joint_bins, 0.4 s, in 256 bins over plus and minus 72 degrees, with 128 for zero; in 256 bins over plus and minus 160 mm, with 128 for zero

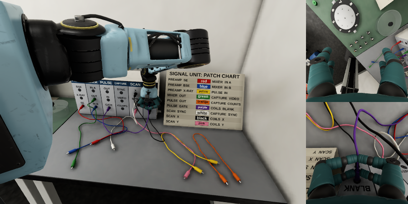R joints 101 95 -126 96 -94 66 127, 350 -531 95, 0 0 -100, 56 83 -1, 0, tips 19 -5 107, 19 5 107, -19 11 107, -19 -11 107. L joints 125 16 -125 69 -50 83 -33, 546 107 362, 0 0 -100, 29 -96 0, 112, tips 19 66 131, 19 -66 131, -19 -66 131, -19 66 131. Torso joints 771. Base. Camera -256 -199 520, 76 -44 -48, -49 -87 3

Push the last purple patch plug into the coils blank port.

127 125 128 123 131 127 126 0 128 128 128 128 128 128 128 128 128 128 128 128 128 128 128 127 128 128 128 255 128 128 128 128 128 128 128 128 128 128 128 128 128 128 128 128
